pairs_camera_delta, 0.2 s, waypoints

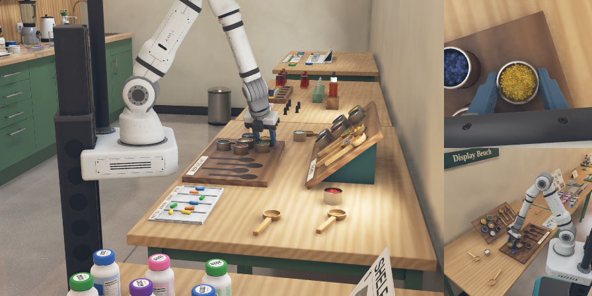R 152 -25 2027, 20 74 64, 91 11 -41, 47. Base. Camera 541, -1 -97 -26

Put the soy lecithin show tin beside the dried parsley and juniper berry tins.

position x=+0 y=+1 z=+0 rotation rx=-0.1 ry=+0.0 rz=+0.0 grip=+15
